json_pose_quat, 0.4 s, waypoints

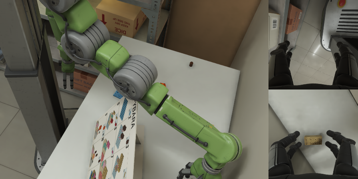R 462 -522 850, -12 -9 -99, -64 77 1, 74, tips 18 -45 146, 18 45 146, -18 45 146, -18 -45 146. L -25 260 525, -8 13 -99, -1 -99 -13, 126, tips 18 74 147, 18 -74 147, -18 -74 147, -18 74 147. Base. Camera 172 -843 1815, 10 61 -79, 99 -8 6
{"right": {"position": [0.462, -0.522, 0.850], "rotation": [0.069, 0.339, -0.938, 0.022], "gripper": 0.074, "thumb": [0.018, -0.045, 0.146], "index": [0.018, 0.045, 0.146], "middle": [-0.018, 0.045, 0.146], "ring": [-0.018, -0.045, 0.146]}, "left": {"position": [-0.025, 0.260, 0.525], "rotation": [0.064, -0.997, 0.000, 0.039], "gripper": 0.126, "thumb": [0.018, 0.074, 0.147], "index": [0.018, -0.074, 0.147], "middle": [-0.018, -0.074, 0.147], "ring": [-0.018, 0.074, 0.147]}, "base": [0.000, 0.000, 0.000]}

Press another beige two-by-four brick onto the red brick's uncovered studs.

{"right": {"position": [0.462, -0.522, 0.827], "rotation": [0.068, 0.339, -0.938, 0.023], "index": [0.018, 0.046, 0.146], "middle": [-0.018, 0.044, 0.147]}}
